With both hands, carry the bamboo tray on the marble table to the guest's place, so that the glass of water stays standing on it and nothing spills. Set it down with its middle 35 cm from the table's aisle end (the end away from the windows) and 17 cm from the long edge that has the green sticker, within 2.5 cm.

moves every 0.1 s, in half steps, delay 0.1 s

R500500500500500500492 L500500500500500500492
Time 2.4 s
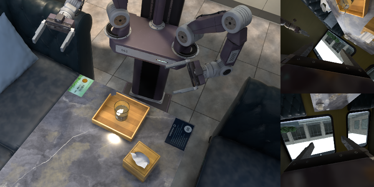C554 R420701448477507403597508477110e474647526 L551731438405507469531543415110e608664467

R504504499503498503500 L497504500497504494500
R511512497510494507483 L494508503492510489483
R521528493521484516500 L487520504485518476500
R534544486531476526491 L482532504476530464491
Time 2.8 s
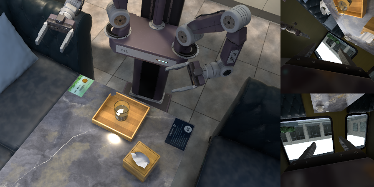C554 R422703448480511403597513481093e475647526 L550733439404511473529538412093e607663467

R545558483539466534500 L477542503468542453500
R554570486546458541492 L479552501460550444492
R558576491549452547500 L479556501455556440500
R559578495549448553492 L482554498454560442492
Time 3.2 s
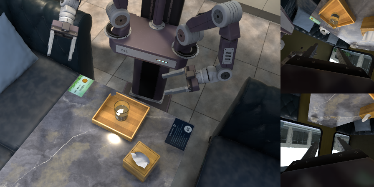C554 R432716444499537407591540514076e475647525 L545743439409542497506506400076e596659467

R558580499546444556500 L484552496452560443500
R558580502543440553491 L487552493452560446491
R557580506541438553500 L487550490451560450500
R552578508538438553491 L487548487451560453491
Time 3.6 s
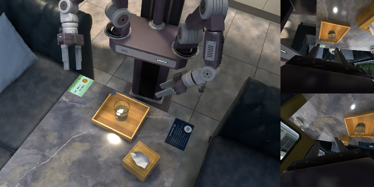C554 R444733444513568427554557562059e476647522 L542754438437576512459479411059e582654470

R549578508533438551500 L487546484452560457500
R548578506529438550492 L485544481451558461492
R548576503524438550500 L482544479452558466500
R547574499519438548500 L480544477452556468500
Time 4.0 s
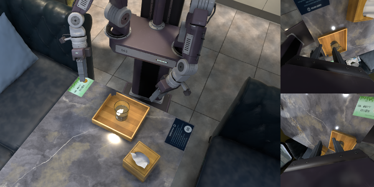C554 R454750445511587452497549587042e476648516 L538765434467594502419472449042e571653473

R545574498517440545500 L476542476451556473500
R545574498512444544500 L475540477452554477500
R541570496508446543500 L475538480455550480500
R537564498504450541500 L476534481458548483500
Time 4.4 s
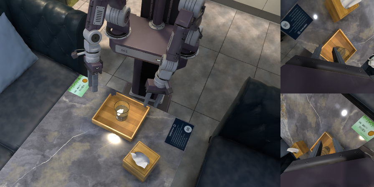C554 R464767444498593464446529579042e477650505 L533774429482596479402480495042e562654473

R531556497502454537500 L478530486461544485500
R527546499500460531500 L482526490466538488500
R521538499498466527500 L486522494473530493500
R516530499497472523500 L487518496479524496500
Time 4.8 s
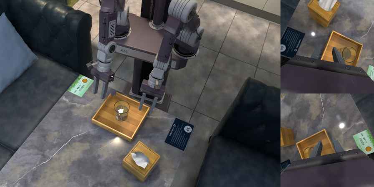C554 R470779443485592463418510557042e482656492 L528780425481589459405493529042e553658470

R511522500498478516500 L492512497483518497500
R508514500498486510500 L494508500489514497500
R504508501499492507500 L499506501493508499500
R503504503 L501504501497504500500
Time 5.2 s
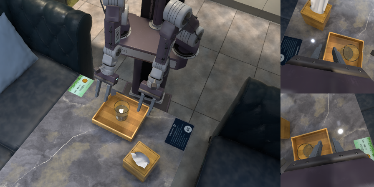C554 R472783442481589459410501544042e485660486 L526783425478585453409500542042e549662467

R503502503501498501500 L501500501
L500498500
R500498500
hold
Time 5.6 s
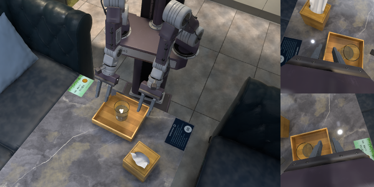C554 R472784442480589459410500543042e486661485 L526784425477585452410500543042e548663466

hold
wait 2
R501498504 L501496504
hold
hold
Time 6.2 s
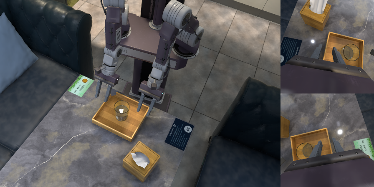C554 R472784443480589460410500543042e486661485 L526783425477585452410500543042e548663466

hold
R499510501497500500500 L501512501
R497524503496500501500 L500526503497500500500
R496542504494500503500 L497544503
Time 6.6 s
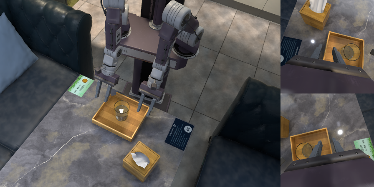C554 R472785443480589458410500543042e486662484 L526785425477585452410500543042e548664466

R496554504493500504500 L497556503496500501500
R497560503490500504500 L500562503
R499560501490500504500 L500560503497500503500
R500554503491500503500 L500554503497500503500
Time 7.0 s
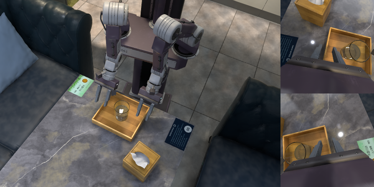C554 R471797443478586454410500543042e486673473 L525797425477583450409500543042e541675458

R501546504493498504500 L501546504496500501500
R501532504494498503500 L501532504
R501520501 L501520504
R500508500 L500510503
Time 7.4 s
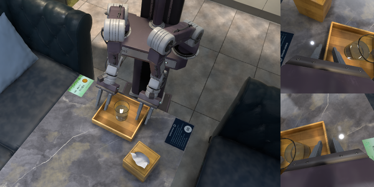C554 R471806443476583450409500543042e488687464 L525806426476582448409500542042e536687453

hold
hold
R501498501499500501460 L501498501499500501460
R501498501499500501460 L501498501499500501460
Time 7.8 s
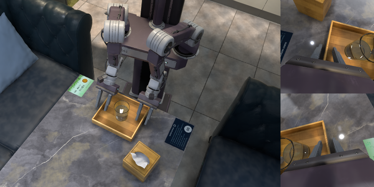C554 R471807443476583450410500543042e487688463 L525807426476582448409500542042e535688453

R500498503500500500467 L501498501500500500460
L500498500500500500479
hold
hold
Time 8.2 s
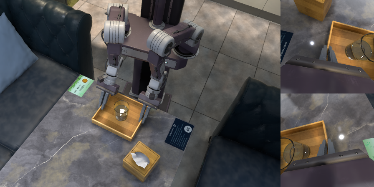C554 R471807443476583449409500543007e488689463 L526807426476582448409500543008e535689453

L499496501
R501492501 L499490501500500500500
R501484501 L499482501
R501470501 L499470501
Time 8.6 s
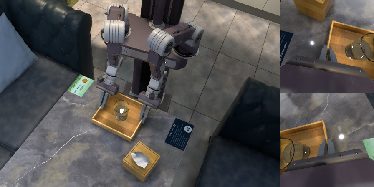C554 R471806443476583450410500543007e488688464 L526806426476582448410500543008e535688453

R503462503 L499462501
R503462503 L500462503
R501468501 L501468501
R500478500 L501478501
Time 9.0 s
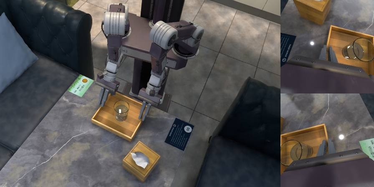C554 R471799444476583449409500542009e488681467 L525799426476582448410500543009e537681456

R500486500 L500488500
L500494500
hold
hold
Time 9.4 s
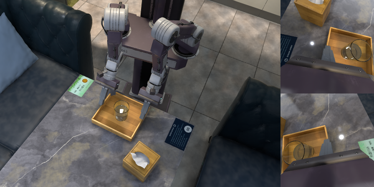C554 R471797443476583450409500542000e488677470 L525797425476582448410500543000e539678457

R501498501500500500540 L501498501500500500540
R501498501500500500540 L501498501500500500540
R501498501500500500540 L500498503500500500540
R500498503500500500533 L500498503500500500533
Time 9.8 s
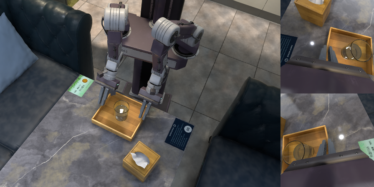C554 R471797443476583450409500542025e488677470 L525797425476582448410500543025e539678457

hold
hold
R500502500 L501502501
R499512501 L499514501
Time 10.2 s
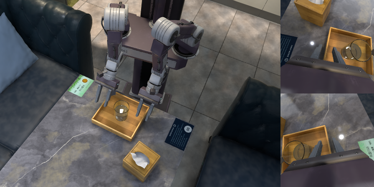C554 R471797443476583450409500542042e487677470 L525797426476582448410500543043e539678457

R499524501 L497526503
R499536501 L497534503
R499538501 L500536503
R500532500 L501530501
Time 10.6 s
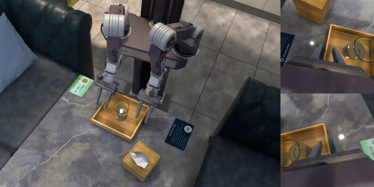C554 R471803443476583450409500542042e487683466 L525803426476582448410500543043e537683455

R500520500 L501522501
R501508501
L500502503
R501498501
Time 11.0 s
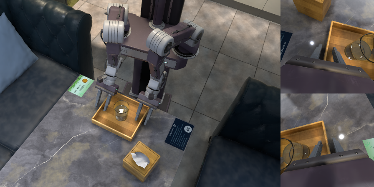C554 R470807443476583450410500543042e487688463 L525807426476582448410500543043e535689453

R501498501499500501460 L501498501500500500460
R501498501499500501460 L501498501500500500460
R500500503500500500460 L501498501500500500460
R500500503500500500478
hold
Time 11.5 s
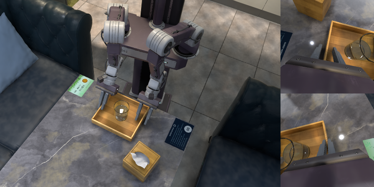C554 R471807443476583449409500542007e487689463 L525807426476582448409500543043e535689453

hold
L499498501500500500478
hold
R501498501
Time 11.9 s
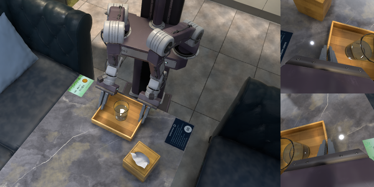C554 R470807443476583449409500542007e487689463 L525807426476582448409500542008e535689453

R501492501 L497490503
R501482501 L499482501
R501468499 L499468501
R503462500 L500462503
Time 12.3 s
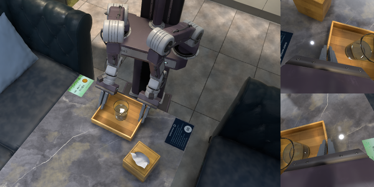C554 R470806443476583450409500543007e487687464 L525806426476582449410500543008e535687454

R501462501 L499462501
R501466501 L499466501
R503476500 L499476501499500501500
R501484499 L499484501
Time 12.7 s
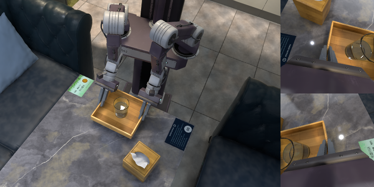C554 R470799444476583450409500543007e487679468 L525799426476582449410500543008e538680457

hold
hold
L497496500
R496496499 L493496499
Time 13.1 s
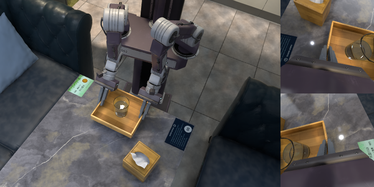C554 R470797443476583449409500542007e487678469 L525797426476582448409500542008e538678457

R487496493 L483496494
R470496487 L469496488
R458496480 L455496483
R444496474 L439496475
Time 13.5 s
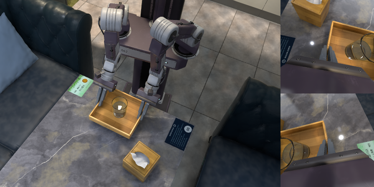C554 R467797442476583449409500542007e483678469 L522798424476582449409500542008e537678459

R434496470 L430496471
R425496467 L423494467
R421494462 L417494464
R417494461 L414494461
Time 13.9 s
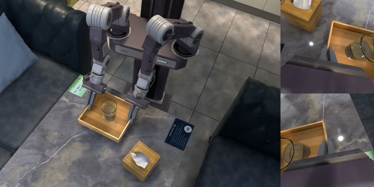C554 R453798435477583449409500542007e470677472 L508798418477583449409501542008e533679462

R417494461 L414494461
R418494462 L415494462
R420494464 L417494464
R428494467 L424494468
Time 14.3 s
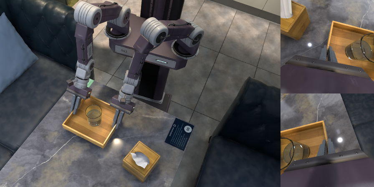C554 R435798427477583449409500542007e459679475 L490798409477583449409501542008e528684463

R434494470 L431494470
R442494473 L439492473
R448494475500502500500 L444494474
R452496477 L446496477
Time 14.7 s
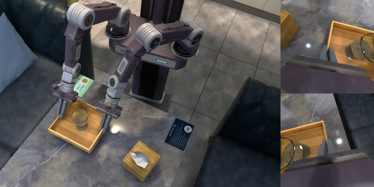C554 R421798420477583449409500542007e452683477 L476798403477583449409500542008e524692463

R458502480 L452502480
R465510484 L459510484
R473516487 L469516488
R483522491 L479522493
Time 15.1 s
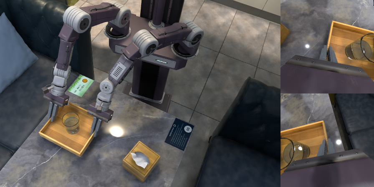C554 R411799416476583450409500542007e447688477 L466799398476583449409500542008e521701462

R492524494 L487524496
R500520497 L494520497
R504516499 L500516500
R506512500 L501510501
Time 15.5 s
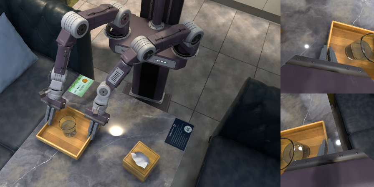C554 R408805414476583450409500542007e445694476 L463805397476582449409500542008e519709462

R504506501 L500506503
R504500501 L500500503
hold
R507500501
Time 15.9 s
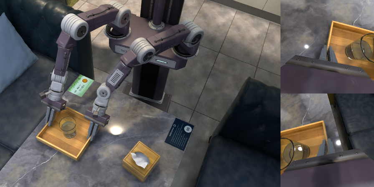C554 R407807414476583449409500542007e445696475 L462807397476582448409500542008e519711462

hold
hold
R507500501500502500538 L501500501499500501538
hold
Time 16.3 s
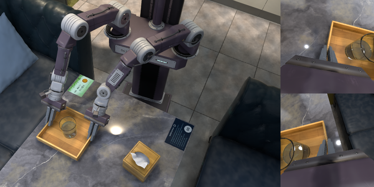C554 R408807414476583449409500542007e445696475 L463807397476582448409500542008e519711462

hold
hold
hold
hold
